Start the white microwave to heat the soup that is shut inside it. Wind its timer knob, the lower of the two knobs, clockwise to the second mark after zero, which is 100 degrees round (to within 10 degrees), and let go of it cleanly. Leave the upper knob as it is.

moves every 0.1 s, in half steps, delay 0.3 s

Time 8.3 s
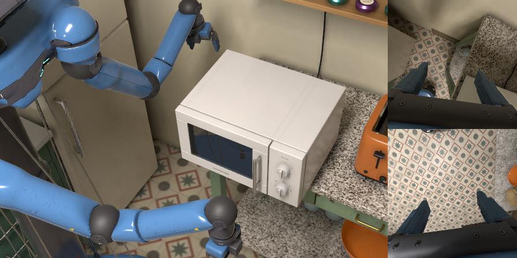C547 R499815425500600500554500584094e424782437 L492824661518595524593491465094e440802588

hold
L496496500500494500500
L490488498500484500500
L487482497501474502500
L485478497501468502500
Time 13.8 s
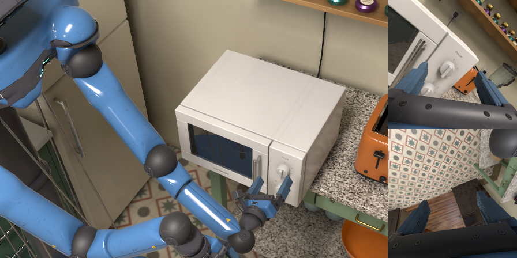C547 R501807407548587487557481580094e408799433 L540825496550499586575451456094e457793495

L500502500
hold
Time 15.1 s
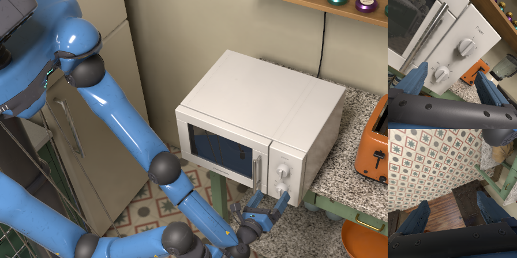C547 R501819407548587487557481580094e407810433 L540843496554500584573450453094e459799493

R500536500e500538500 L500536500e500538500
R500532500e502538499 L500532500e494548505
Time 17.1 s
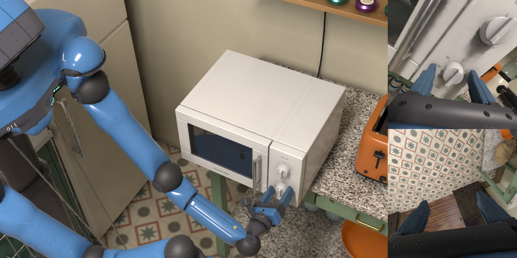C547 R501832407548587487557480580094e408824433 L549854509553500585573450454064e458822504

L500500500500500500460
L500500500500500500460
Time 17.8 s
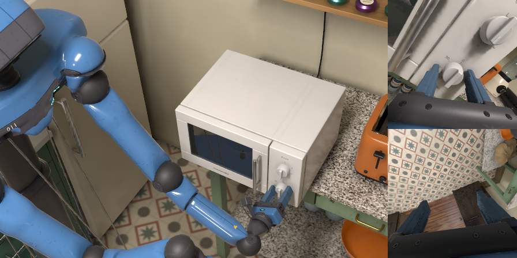C547 R501832407548587487557481580094e408824433 L549854510553500584573450454045e458822504

L498500501514500524490
L498500501528500546500
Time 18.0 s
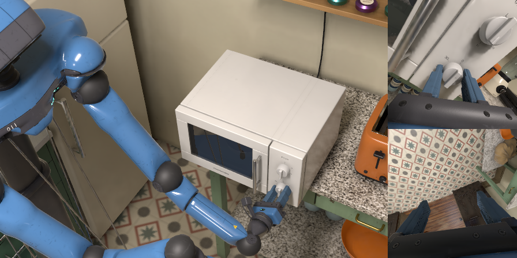C547 R501832407548587487557481580094e408824433 L549853509554500584573450453039e458822504

L498500501541500567500
L498500501550500580500
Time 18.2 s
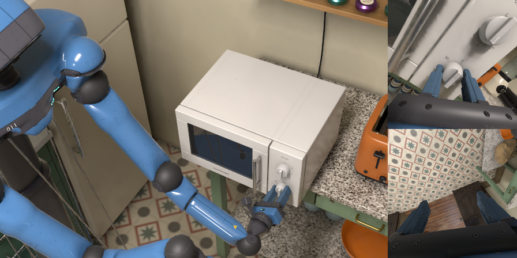C547 R501832407548587487557481580094e408824433 L549853509554500584573451453039e458823504

L498500501554500585500
L498500501554500585500
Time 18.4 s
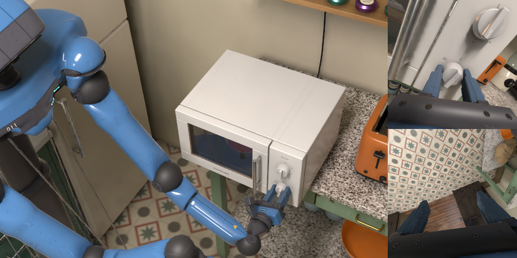C547 R501832407548587487557481580094e408824433 L549853510554500584580469449039e458823504

L498500501553500587500
L500500500552500586500
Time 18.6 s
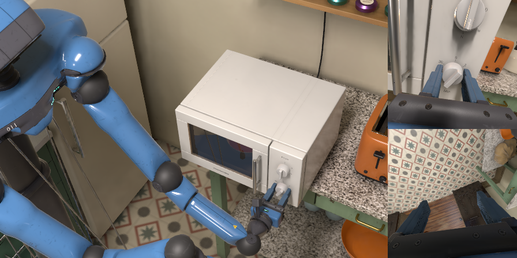C547 R501832407548587487557481580094e408824433 L549853510554500584584504446039e458823504

L500502500546500573500
L500502500537500560500
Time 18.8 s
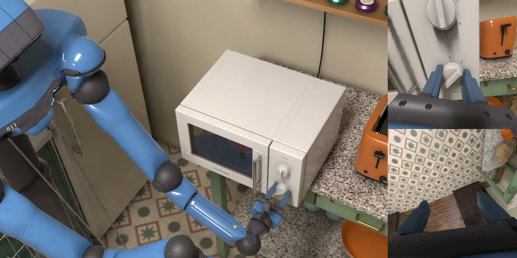C547 R501832407548587487557480580094e408824433 L549853510554500584577541451039e458823504

L500502500526500543500
L500502500516500528500
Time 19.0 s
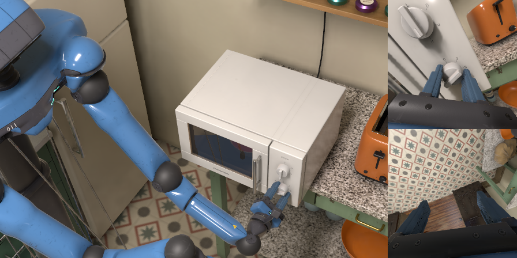C547 R501832407548587487557480580094e408824433 L549853510554500584558572463039e458823504

L500502500509500513500
hold
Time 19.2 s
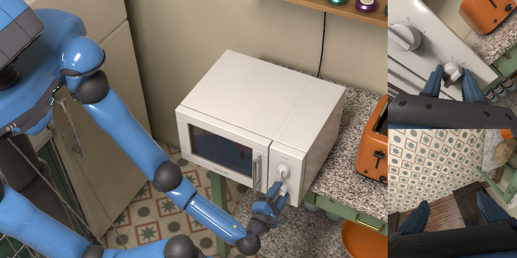C547 R501832407548587487557480580094e408824433 L549853510554500584539588475039e458822504

hold
L500502500500500500500
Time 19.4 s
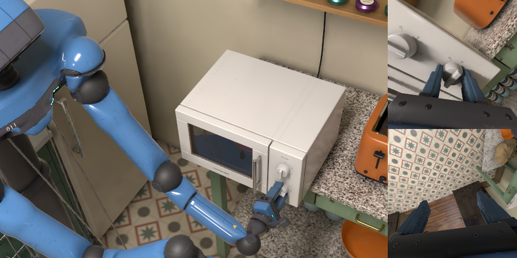C547 R501832407548587487557480580094e408824433 L549853510554500584529594481039e458823504

hold
hold
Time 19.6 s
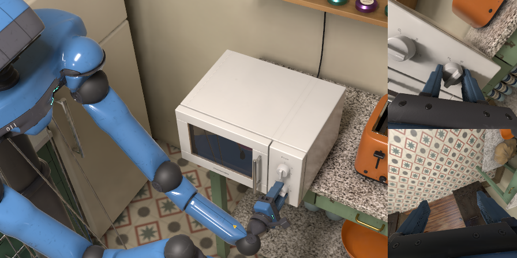C547 R501832407548587487557480580094e408824433 L549853510554500584528595483039e458823504

hold
hold
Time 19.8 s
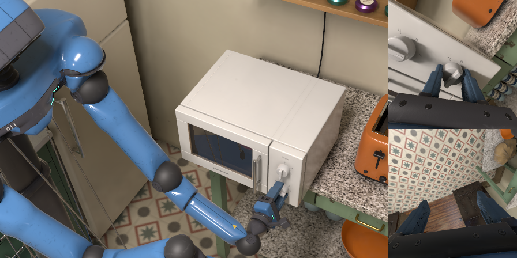C547 R501832407548587487557480580094e408824433 L549853510554500584527595483039e458823504

L500502500500500500531
hold
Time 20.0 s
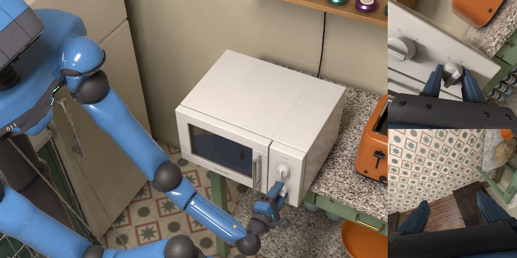C547 R501832407548587487557480580094e408824433 L549853510554500584527595483039e458823504

hold
L500502500499500498500
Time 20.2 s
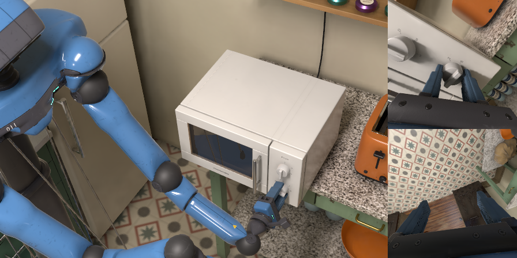C547 R501832407548587487557480580094e408824433 L549853510554500584527595483039e458823504

hold
hold
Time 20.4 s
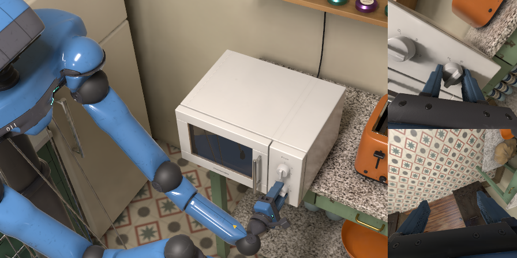C547 R501832407548587487557480580094e408824433 L549853510554500584527595483039e458823504

hold
hold
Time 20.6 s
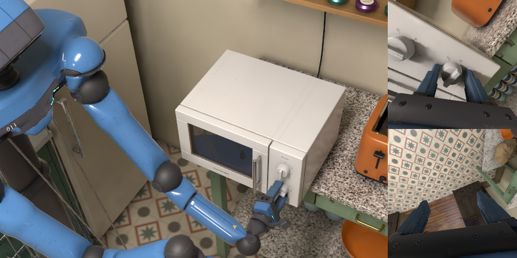C547 R501832407548587487557481580094e408824433 L549854510554500584527595483057e458823504

L494498492
L486498476
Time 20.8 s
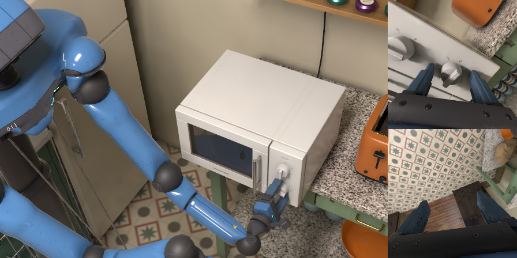C547 R501832407548587487557481580094e408824433 L549854510554500584527595483070e458823504

L473500455
L458500436
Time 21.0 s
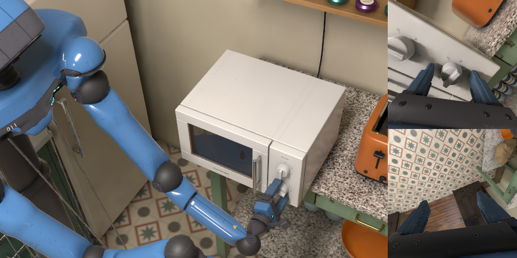C547 R501832407548587487557481580094e408824433 L549854510554500584527595483070e458823504

L452500428
L455498429
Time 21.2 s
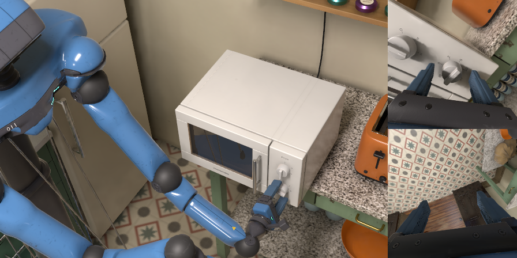C547 R501832407548587487557481580094e408824433 L547854507554500584527595483070e457822503

L464498442
L475500459
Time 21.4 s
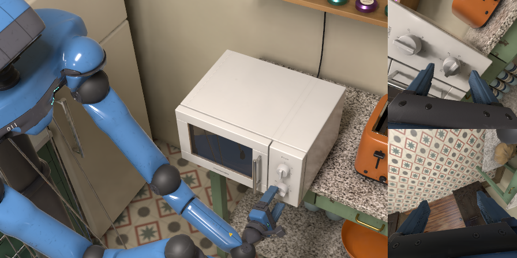C547 R501832407548587487557481580094e408824433 L543854501554500584528595483070e456821499

L484500477
hold
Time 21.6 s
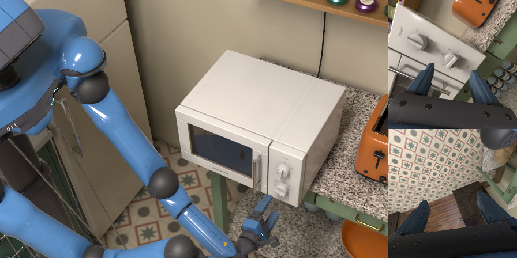C547 R501832407548587487557481580094e408824433 L538854492554500584528595483070e456817493

hold
hold
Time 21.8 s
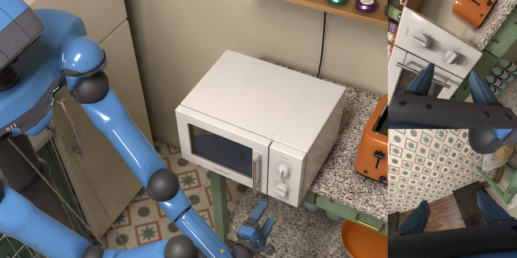C547 R501832407548587487557480580094e408824433 L535854488554499584528595483070e457812488

hold
hold
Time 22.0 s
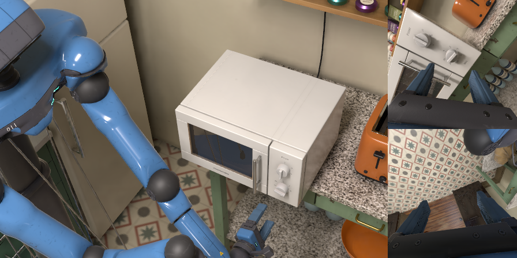C547 R501832407548587487557481580094e408824433 L534854486554500584528595483070e457811487

hold
hold
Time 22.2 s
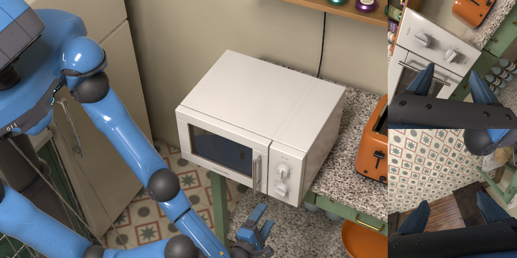C547 R501832407548587487557481580094e408824433 L534854487554500584528595483070e457811487

hold
hold
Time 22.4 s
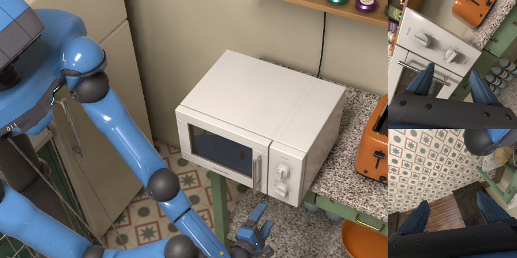C547 R501832407548587487557481580094e408824433 L534854487554500584528595483070e457811487

hold
hold
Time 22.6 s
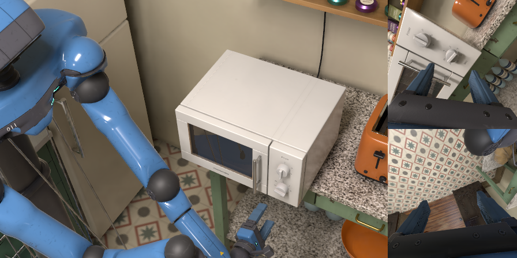C547 R501832407548587487557480580094e408824433 L534854486554500584528595483070e457811487

hold
hold
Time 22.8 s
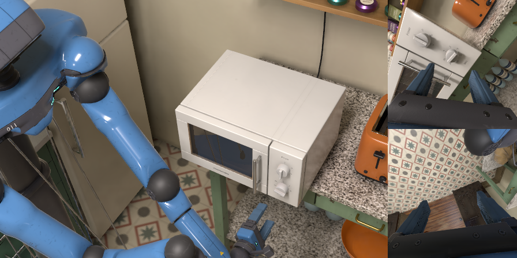C547 R501832407548587487557481580094e408824433 L534854487554500584528595483070e457811487

hold
hold
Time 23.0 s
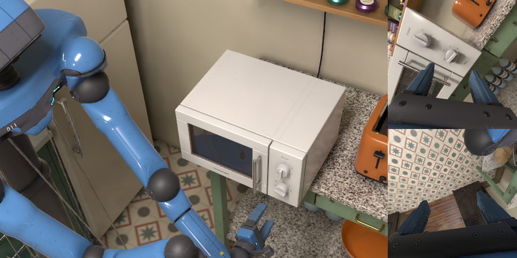C547 R501832407548587487557481580094e408824433 L534854487554500584528595483070e457811487

hold
hold
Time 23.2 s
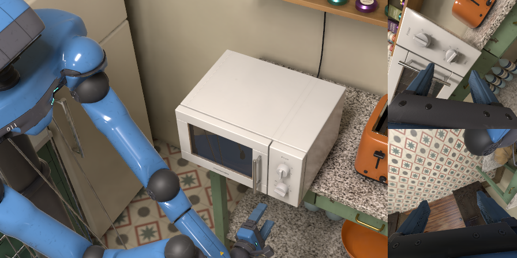C547 R501832407548587487557481580094e408824433 L534854486554500584528595483070e457811487

hold
hold
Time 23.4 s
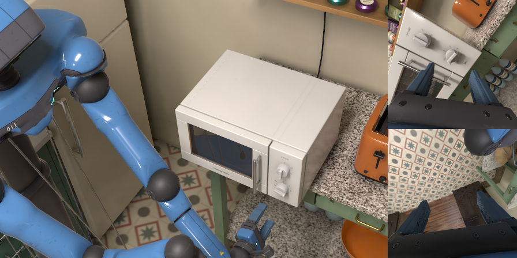C547 R501832407548587487557481580094e408824433 L534854487554500584528595483070e457811487

hold
hold
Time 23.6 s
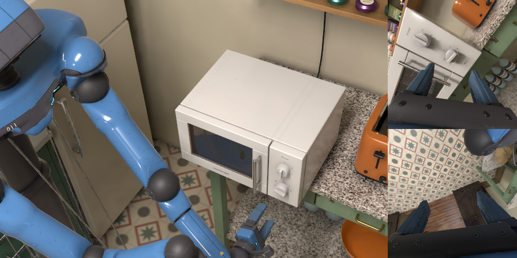C547 R501832407548587487557481580094e408824433 L534854487554500584528595483070e457811487

hold
hold
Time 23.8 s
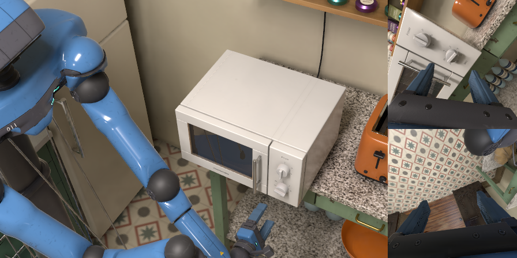C547 R501832407548587487557481580094e408824433 L534854487554500584528595483070e457811487

hold
hold
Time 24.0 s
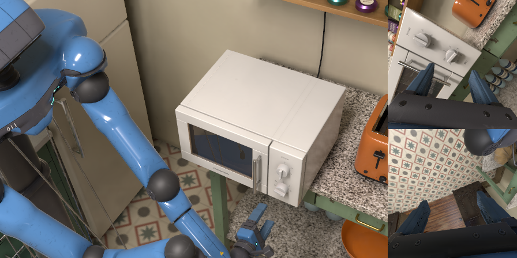C547 R501832407548587487557481580094e408824433 L534854487554500584528595483070e457811487

hold
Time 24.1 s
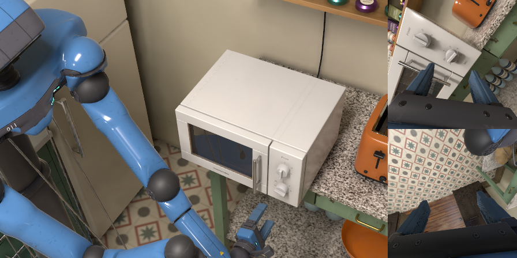C547 R501832407548587487557481580094e408824433 L534854487554500584528595483070e457811487

hold
hold
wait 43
done
